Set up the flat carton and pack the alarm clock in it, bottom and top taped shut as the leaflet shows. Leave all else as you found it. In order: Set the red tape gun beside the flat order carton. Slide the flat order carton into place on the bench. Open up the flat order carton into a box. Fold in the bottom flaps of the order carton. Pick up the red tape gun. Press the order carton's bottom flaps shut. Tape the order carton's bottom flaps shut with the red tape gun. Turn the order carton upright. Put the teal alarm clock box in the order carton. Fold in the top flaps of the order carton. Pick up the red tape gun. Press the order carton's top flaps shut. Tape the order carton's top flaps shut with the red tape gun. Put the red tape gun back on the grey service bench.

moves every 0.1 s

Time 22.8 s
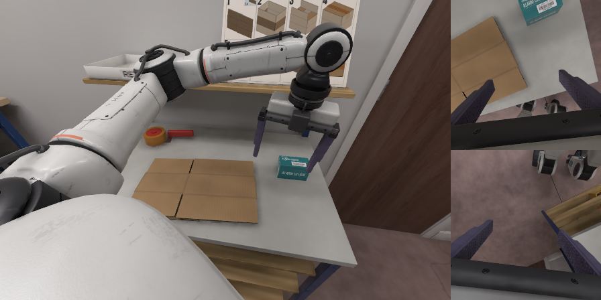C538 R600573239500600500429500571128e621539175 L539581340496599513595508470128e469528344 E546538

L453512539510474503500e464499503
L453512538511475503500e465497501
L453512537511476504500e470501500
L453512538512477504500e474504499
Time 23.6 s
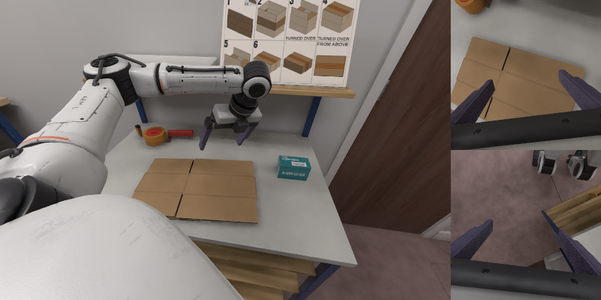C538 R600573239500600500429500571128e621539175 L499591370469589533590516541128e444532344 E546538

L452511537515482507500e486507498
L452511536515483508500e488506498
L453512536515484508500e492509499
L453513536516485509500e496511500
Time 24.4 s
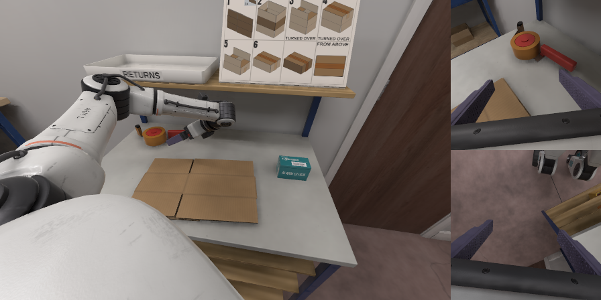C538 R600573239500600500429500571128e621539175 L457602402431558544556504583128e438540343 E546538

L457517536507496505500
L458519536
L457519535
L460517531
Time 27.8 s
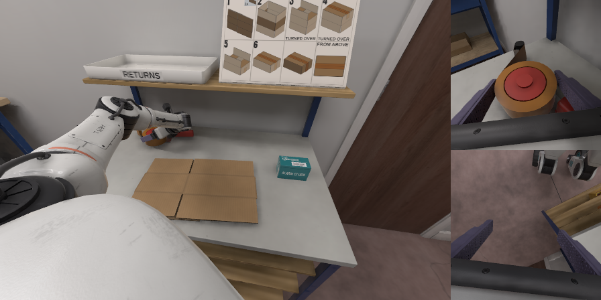C538 R600573239500600500429500571128e621539175 L411621434426550545552500586107e438551342 E546538

L500499500500500500460
L500499500500500500490
L500499500500500500490
L500499500500500500490
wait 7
L499499500
hold
hold
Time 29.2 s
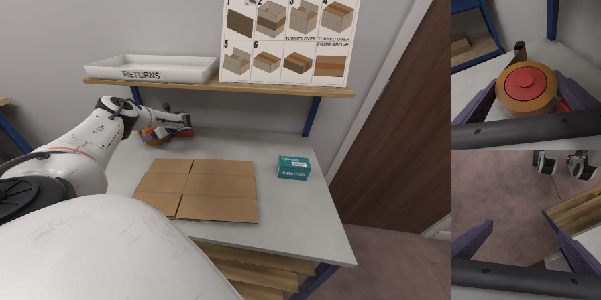C538 R600573239500600500429500571128e621539175 L410621434426550545552500586107e438551342 E546538

hold
L501496500
L501492500
L500488500
L498486498500501500500
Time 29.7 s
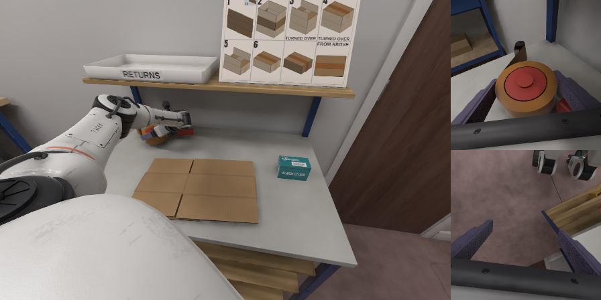C538 R600573239500600500429500571128e621539175 L410618435426550545552500586107e437550342 E546538

L495485492500506500500
L492486486500512500500
L490490481500515500500
L491494481500515500500
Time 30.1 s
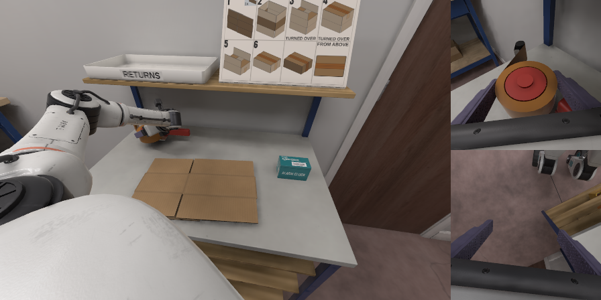C538 R600573239500600500429500571128e621539175 L408613429434550556564500576107e418545334 E546538

L491496482500515500500
L491497482500515500500
L491497481500515500500
L492497481501515500500
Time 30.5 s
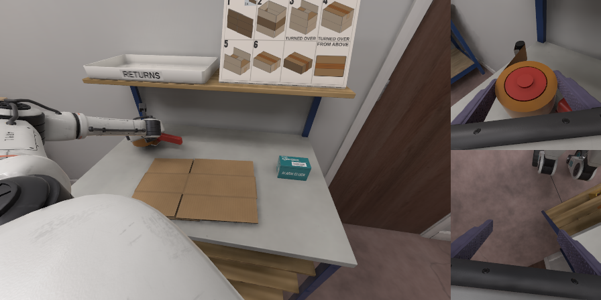C538 R600573239500600500429500571128e621539175 L404612421448550569580501559107e400545319 E546538

L491497481501515500500e469503458
L491498481500515499500e473503458
L491498481500515499500e478500460
L491498481500515500500e482499461
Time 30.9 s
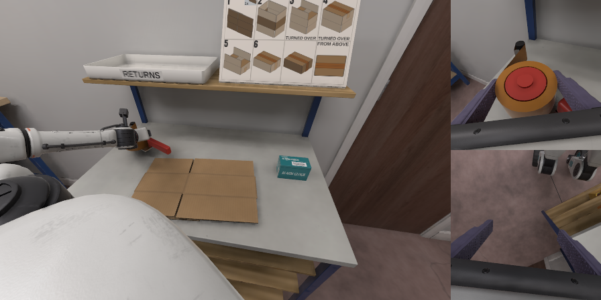C538 R600573239500600500429500571128e621539175 L400611413466550580592499539107e388545300 E546538

L491498481500515501500
L491499481500514500500
L491499481500514500500
L491499481500515500500
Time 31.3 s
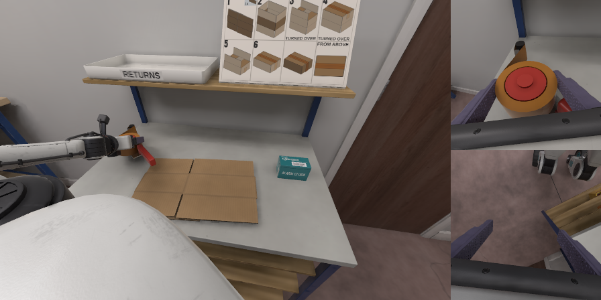C538 R600573239500600500429500571128e621539175 L396611405485550585599500517107e383543284 E546538

L491499480500515500500
L491500480500515500500
L492501480500515500500
L491501480500514500500
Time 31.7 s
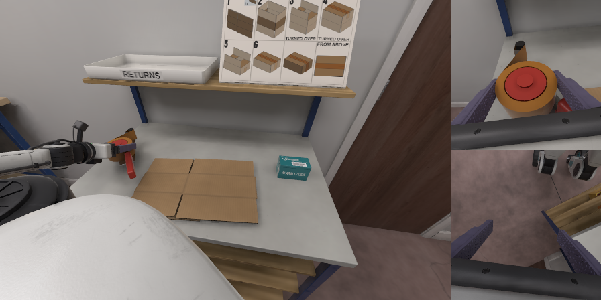C538 R600573239500600500429500571128e621539175 L392612396506550586600500493107e381541273 E546538

L491501480500514500500
L492501479500515500500
L492502479500515499500
L491504480500515499500
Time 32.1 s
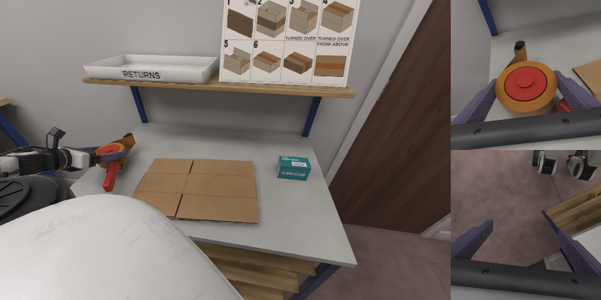C538 R600573239500600500429500571128e621539175 L389613387525550583596500471107e381541267 E546538

L492507480500515500500
L493510481500513500500
L496511488500508500500
L499511496
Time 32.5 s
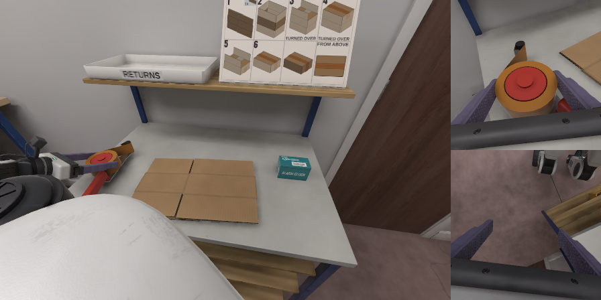C538 R600573239500600500429500571128e621539175 L385617379541550576588500453107e381545267 E546538

L501508500
L500506500
L500503500
L500501500
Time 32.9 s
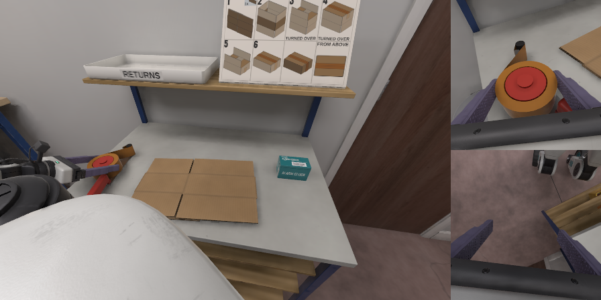C538 R600573239500600500429500571128e621539175 L386621380541550576588500453107e381547268 E546538

hold
hold
R492510512504511500486e499493499 L500500500500500500521
R483520525509523499471e499489498
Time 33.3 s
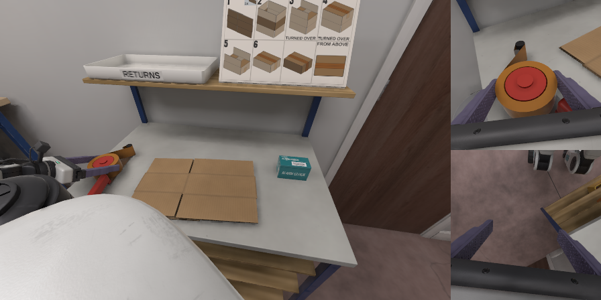C538 R598576243501600504438498578126e621538175 L386621380541550576588500453107e381547268 E546538

R480523530511527499500e500495503
R480523530511527500469e501501509 L499499498
R481523530511528500500e502506514 L498494495
R481522530511528499486 L495488491
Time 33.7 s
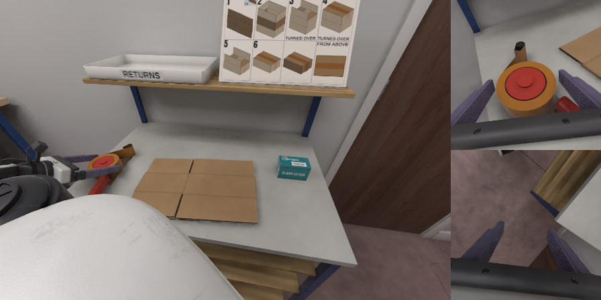C538 R589586256507598518475484596075e621537179 L385619378540550576588500453128e381547268 E546538

R481523529511527499500 L492479486e499486485
R481523529511527500486 L490471482e501481479
R482522529511527500500 L492464484
R482522528511527499486 L498463489
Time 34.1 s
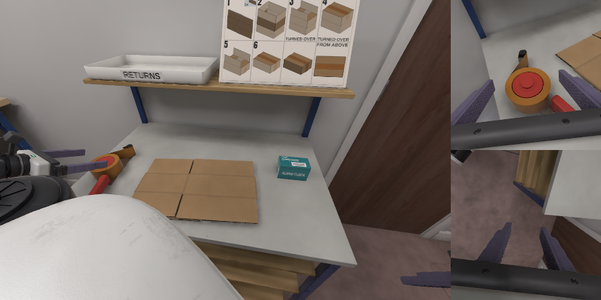C538 R581596269518594528514469594047e621541193 L381606372540551576589500453128e382538260 E546538

R482522528511527499500 L520474494502501501500e504469493
R482521527511527499500 L542487497504502502494e506464499
R483521526511525500497 L549497499510505507500e505473503
R484520525510524500500 L545501500515508512489e502489502
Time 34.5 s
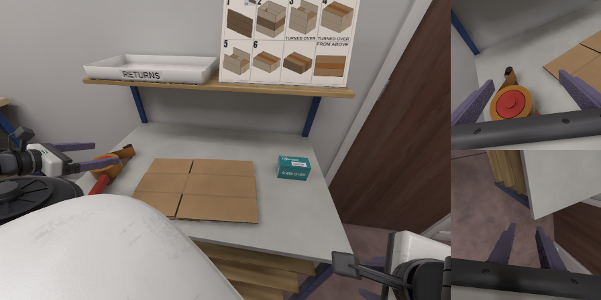C538 R573606280531589533548455576039e615548213 L398600371540546579585512450128e384524259 E546538

R484520524510525499500e477510543 L546502500517509513500e500501500
R483521524510526499500e474503544 L552502499516509512484e498511498
R488514518508519499500e479499531 L557504498513509510500e497517497
R495505507 L558504497509508508495e496521496
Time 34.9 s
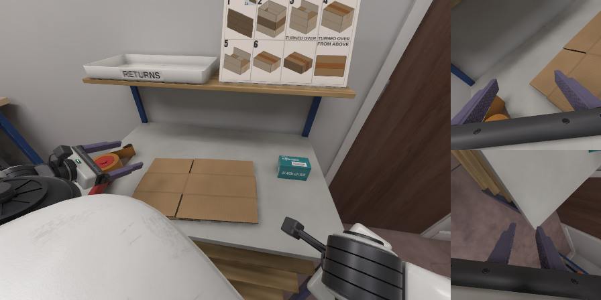C538 R567613289543585532567447551039e605550230 L421602370544536583575537445106e383528257 E546538

L558505497505507506500e496526497
L558507496502507505495e497532499
L558508495498508505500
L558508493495508505496
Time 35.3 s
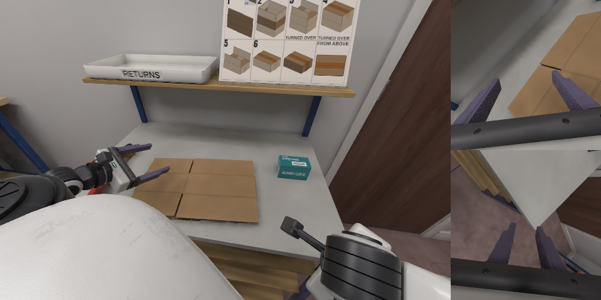C538 R567612289543585532567447551039e604550230 L447604369549539578565543438097e382543256 E546538

L558509492492509505500
L558510491490510505495e500524530
L558510490488512506500e499506548
L557510489486513507497e501495561
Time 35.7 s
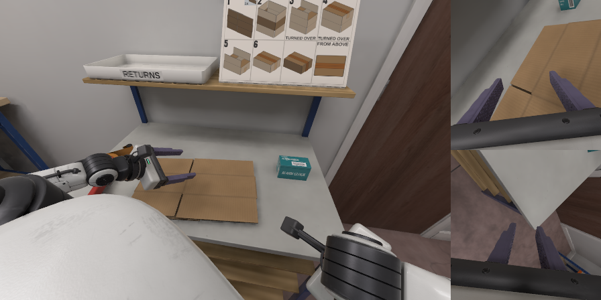C538 R567612289543585532567447552039e605550230 L472609365557554562551537422090e382555268 E546538

L557510487484515507500e507483573
L558509485484517507500e515479577
L557509483484519506500e525481575
L557507482483521505500e534487571
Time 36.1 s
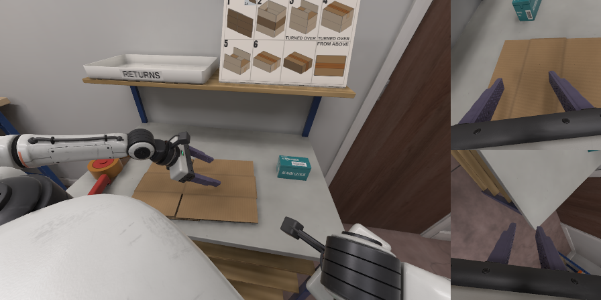C538 R567612288543585532567447552039e604550231 L497613358563571531525519405090e388548300 E546538

L556506481483523504500e541491566
L556503481485524503500
L556502481489519501500
L556501483494511500500
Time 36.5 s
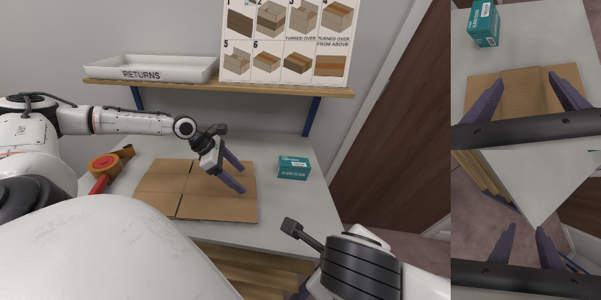C538 R567613288543585532567447552039e604550230 L519614352564577498496501400090e408544326 E546538

R500500500 L555501485
L555501486
L555501486e551493524
L555500486e552492520
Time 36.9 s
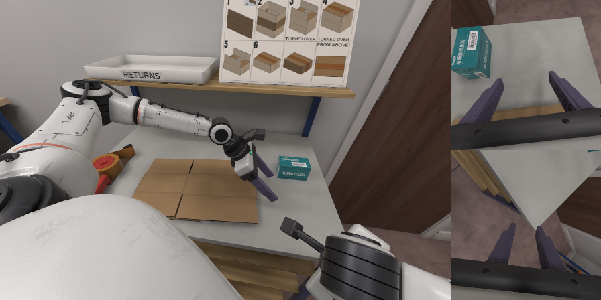C538 R567613289543585532567447552039e604550230 L543615345564577494492499400090e429541340 E546538

L555500485e554493516
L554500485e554495511
L538499490
L515499496500500500500
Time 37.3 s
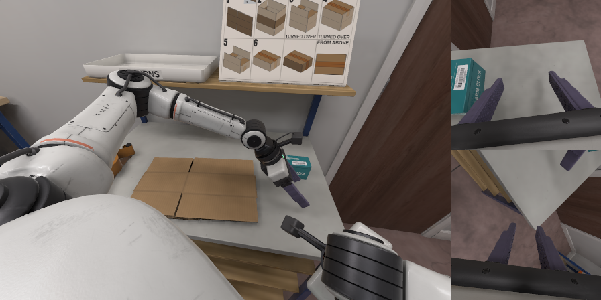C538 R567612289542585532567447552039e604550231 L565614340564577494492499400090e450538345 E546538

hold
hold
hold
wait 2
L500501501
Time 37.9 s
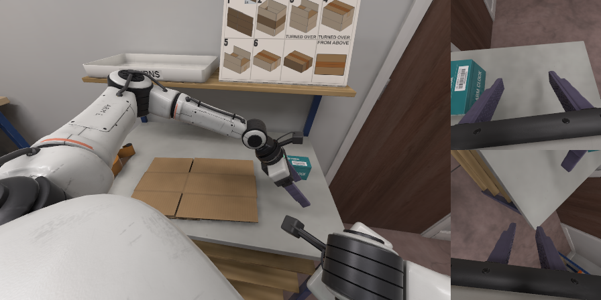C538 R567612289542585532567447552039e605550231 L565614340564577494492499400090e451538345 E546538

hold
L500501500
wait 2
B500500501
B500500507
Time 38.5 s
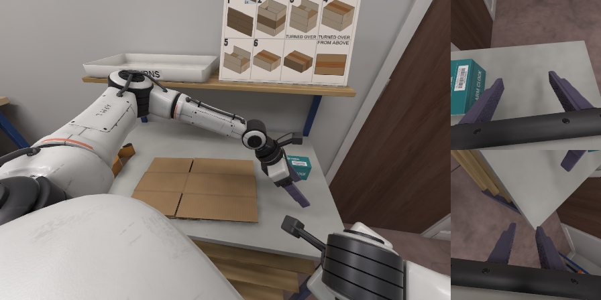C538 R567612289542585532567447552039e604550231 L565614340564577494492499400090e451538345 E546538

B500500517
B500500528
R499500501 L499500501 B500500539
B500500548
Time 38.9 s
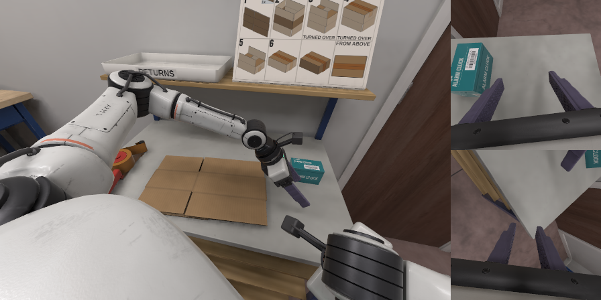C538 R567612289542585532567447552039e604550231 L565614340564577494492499400090e451538345 E546538

B500500556
L499500500 B500500564
B500500570
B500500574
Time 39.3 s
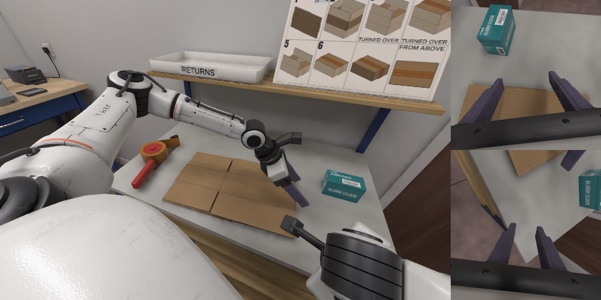C538 R567612289542585532567447552039e604550231 L565614340564577494492499400090e451538345 E546538

B500500576
B500500578
L499500500 B500500578
R499500501 B500500576
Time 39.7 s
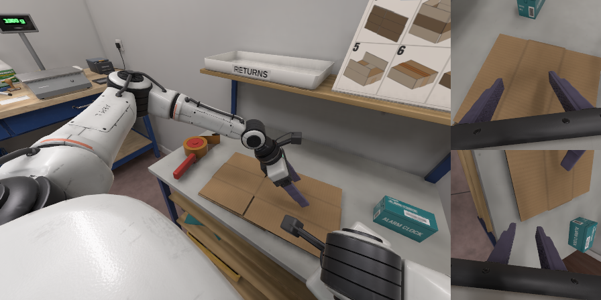C538 R567612289543585532567447552039e604550231 L565614340564577494492499400090e450538345 E546538

L500500500 B500500573
R500500500 B500500568
B500500562
B500500555
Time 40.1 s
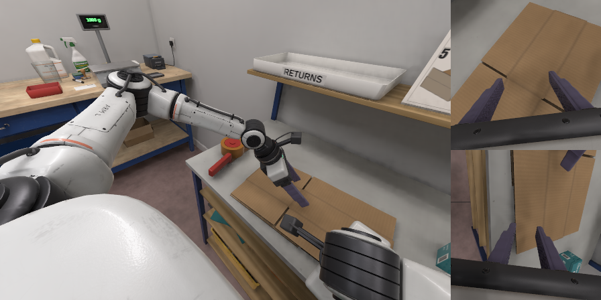C538 R567612289543585532567447552039e604550233 L565614340564577494492499400090e448538344 E546538

L501500500 B500500546
R501500499 B500500536
L501500499 B500500526
B500500516
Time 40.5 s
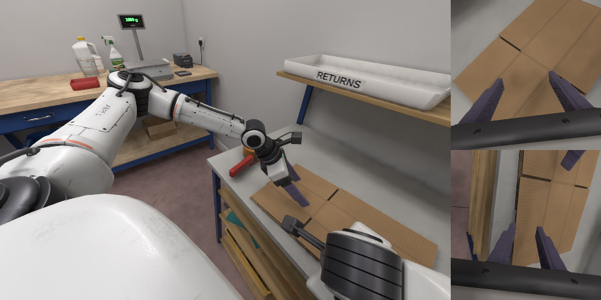C538 R567612289543585532567447552039e604550231 L565614340564577494492499400090e451538345 E546538

L501500499
hold
hold
hold
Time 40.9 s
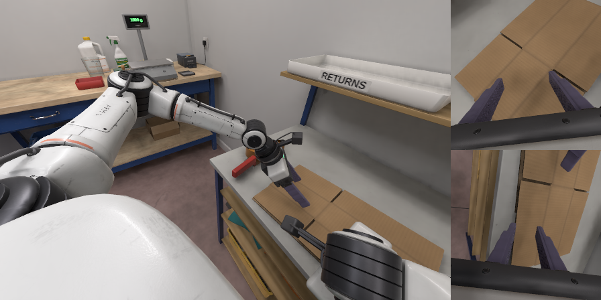C538 R567612289542585532567447552039e604550231 L565614340564577494492499400090e451538345 E546538

hold
E496501
E477504
E446510
E412516
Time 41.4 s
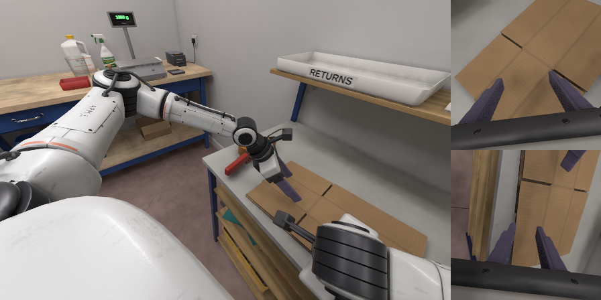C539 R562611294540585536562447557039e604549239 L555614345564577500501499400090e441537340 E541539

E388521
E380522
E389521
E415516
